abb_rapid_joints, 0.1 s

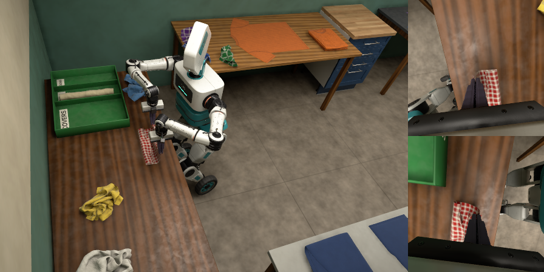R joints 95 12 -83 103 97 -97 17, 365 13 98, -1 0 -100, -97 26 1, 2. L joints 106 54 -97 109 101 -92 -50, 429 246 100, 0 0 -100, 97 -26 0, 2. Torso joints 265. Base. Camera 1013 1286 1606, -44 -51 -74, -84 54 12
T_ROB_R: MoveAbsJ [95.0,11.7,-82.9,102.8,97.1,-96.9,16.6], vmax, fine, tool0;
T_ROB_R: g_MoveTo 1.5;
T_ROB_L: MoveAbsJ [106.2,54.0,-97.3,109.4,101.0,-92.4,-49.8], vmax, fine, tool0;
T_ROB_L: g_MoveTo 1.8;
Set_torso [264.9];
Set_base [0.0,0.0,0.0];

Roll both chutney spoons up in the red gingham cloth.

T_ROB_R: MoveAbsJ [95.2,12.1,-82.5,99.3,97.6,-97.8,12.9], vmax, fine, tool0;
T_ROB_R: g_MoveTo 0.0;
T_ROB_L: MoveAbsJ [108.0,51.0,-99.3,105.1,102.2,-92.2,-51.5], vmax, fine, tool0;
T_ROB_L: g_MoveTo 0.0;
Set_torso [263.5];
